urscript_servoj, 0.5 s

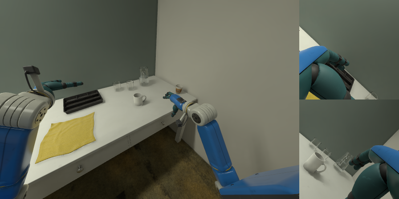R joints 12 23 6 135 25 -71 8, 559 -217 949, 57 11 -82, 80 18 58, 96, tips 15 -12 123, 21 106 124, 4 106 125. L joints 34 36 -1 137 8 -95 121, 581 242 1128, 86 -46 -19, -45 -89 10, 96, tips 15 12 123, 21 -106 124, 4 -106 125. Torso joints 506. Base. Head -12 35. Camera 135 -11 1314, 80 -17 -57, -21 -98 1
servoj([0.2076, 0.4025, 0.0973, 2.3495, 0.4368, -1.2468, 0.1341]) # right
rq_move(0) # right
set_thumb([0.015, -0.012, 0.123]) # right
set_index([0.021, 0.106, 0.124]) # right
set_middle([0.004, 0.106, 0.125]) # right
servoj([0.5989, 0.6350, -0.0178, 2.3916, 0.1479, -1.6658, 2.1041]) # left
rq_move(0) # left
set_thumb([0.015, 0.012, 0.123]) # left
set_index([0.021, -0.106, 0.124]) # left
set_middle([0.004, -0.106, 0.125]) # left
set_torso([0.506])
set_base([0.000, 0.000, 0.0000])
set_head([-0.2079, 0.6114])

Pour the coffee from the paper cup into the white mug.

servoj([0.2089, 0.4015, 0.0939, 2.3569, 0.4315, -1.2534, 0.1373]) # right
servoj([0.5935, 0.6369, -0.0081, 2.3970, 0.1538, -1.6653, 2.1027]) # left
set_base([0.102, -0.081, 0.1286])
